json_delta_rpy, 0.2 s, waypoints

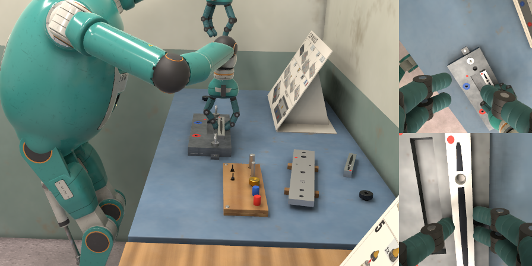R 462 -136 42, 0 0 -100, 100 -3 0, 16, tips 0 -19 145, 12 14 146, -12 14 146. L 451 38 296, 1 -1 -100, 82 -57 1, 30, tips 0 24 145, 12 -22 147, -12 -22 147. Base. Camera 391 -1570 533, 0 94 -34, 100 0 2

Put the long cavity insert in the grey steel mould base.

{"right": {"position": {"x": 0.0, "y": -0.1, "z": -0.1}, "rotation": {"roll": 0.0, "pitch": 0.1, "yaw": 0.0}, "grip": 0.16, "thumb": {"thumb_x": 0.0, "thumb_y": -1.8, "thumb_z": -0.6}, "index": {"index_x": 0.0, "index_y": 3.1, "index_z": 0.0}, "middle": {"middle_x": 0.0, "middle_y": 2.2, "middle_z": -0.1}}, "left": {"position": {"x": 0.1, "y": 0.0, "z": -0.1}, "grip": 0.24, "thumb": {"thumb_x": 0.0, "thumb_y": -0.3, "thumb_z": 0.6}, "index": {"index_x": 0.0, "index_y": -0.9, "index_z": 0.0}, "middle": {"middle_x": 0.0, "middle_y": -0.8, "middle_z": 0.0}}}
